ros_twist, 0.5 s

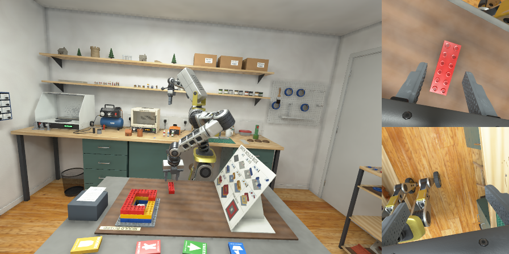R 297 -358 1283, 0 0 -100, 0 -100 0, 110. L 187 399 899, 8 -32 -95, -97 -24 0, 52. Base. Camera 118 1319 1379, -2 -98 -18, -100 1 7

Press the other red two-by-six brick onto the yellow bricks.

right_twist: {linear: {x: 0.000, y: 0.000, z: 0.000}, angular: {x: 0.00, y: 0.00, z: 0.00}}
right_gripper: {position: 0.110}
left_twist: {linear: {x: -0.003, y: -0.006, z: -0.024}, angular: {x: -0.04, y: -0.01, z: -0.13}}
left_gripper: {position: 0.052}
cmd_vel: {linear: {x: 0.000, y: 0.000}, angular: {z: 0.000}}
